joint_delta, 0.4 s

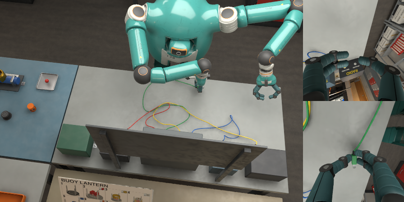R joints 95 15 -74 103 85 -89 -77, 286 115 50, -5 3 -100, -100 -7 5, 5, tips 0 -11 145, 12 10 147, -12 13 147. L joints 98 116 -94 136 65 -64 -52, 392 449 141, 48 25 -84, 13 93 34, 20, tips 0 19 130, 12 -18 131, -12 -18 131. Torso joints 470. Base. Camera 1082 -109 1469, -44 -2 -90, -4 100 -1

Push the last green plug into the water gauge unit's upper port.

R510622482593521415635495t500520490i500484492m500482492 L500500500500500500500501t500501500i500499500m500499500 B500500500
